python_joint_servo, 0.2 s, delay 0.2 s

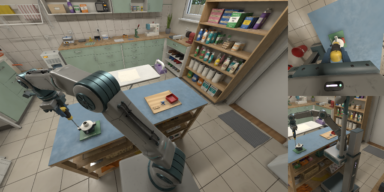R joints -45 37 7 67 -4 77 150, 454 458 258, -1 0 -100, 99 -14 -1, 31. Torso joints 552. Base. Head -18 44. Camera 2 126 707, 68 -22 -70, -30 -95 0
arm.servo_j([-0.788, 0.640, 0.123, 1.165, -0.068, 1.351, 2.610])
arm.gripper.move(0.031)
torso.move(0.552)
base.move(0.000, 0.000, 0.000)
head.move(-0.308, 0.770)

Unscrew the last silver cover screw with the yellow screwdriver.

arm.servo_j([-0.802, 0.645, 0.097, 1.181, -0.053, 1.332, 2.717])
arm.gripper.move(0.021)
